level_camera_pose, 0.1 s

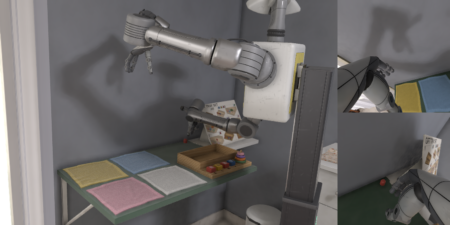R 158 558 1945, -24 97 8, 36 1 93, 40, tips 14 23 134, 26 79 136, 7 79 135, -11 43 71. L -129 141 1545, 0 100 0, 87 0 -49, 104, tips 9 10 133, 25 -112 135, 6 -113 135, -11 -113 131. Base. Camera 669, 1 22 98, 100 -4 0
R539640736476597508536501593040t500500500i500500500m500500500r500500500 L468535636500600500587500451104t500500500i500500500m500500500r500500500 B500500500

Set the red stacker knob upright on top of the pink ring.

R536644747476596513549500587040
